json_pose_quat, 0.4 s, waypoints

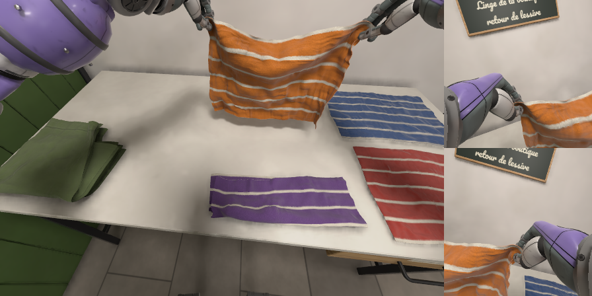R 598 -311 1137, 52 27 -81, 85 -25 46, 0, tips 15 45 122, 21 56 125, 4 55 124, -13 52 122. L 659 32 1137, 39 -44 -81, -89 7 -46, 0, tips 15 -44 123, 22 -56 125, 4 -55 124, -12 -52 122. Base. Head 0 52. Camera 169 -1 1279, 62 0 -79, 0 -100 0
{"right": {"position": [0.598, -0.311, 1.137], "rotation": [0.065, 0.731, 0.610, 0.299], "gripper": 0.000, "thumb": [0.015, 0.045, 0.122], "index": [0.021, 0.056, 0.125], "middle": [0.004, 0.055, 0.124], "ring": [-0.013, 0.052, 0.122]}, "left": {"position": [0.659, 0.032, 1.137], "rotation": [0.009, -0.611, 0.730, -0.306], "gripper": 0.000, "thumb": [0.015, -0.044, 0.123], "index": [0.022, -0.056, 0.125], "middle": [0.004, -0.055, 0.124], "ring": [-0.012, -0.052, 0.122]}, "base": [0.000, 0.000, 0.000], "head": [0.000, 0.907]}

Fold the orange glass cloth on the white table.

{"right": {"position": [0.598, -0.310, 1.137], "thumb": [0.017, 0.054, 0.118], "index": [0.020, 0.047, 0.122], "middle": [0.004, 0.052, 0.123]}, "left": {"position": [0.659, 0.033, 1.137], "rotation": [0.009, -0.612, 0.729, -0.306], "gripper": 0.001, "thumb": [0.017, -0.056, 0.117], "index": [0.021, -0.047, 0.122], "middle": [0.004, -0.053, 0.123]}, "base": [-0.023, -0.048, -0.023], "head": [0.000, 0.909]}
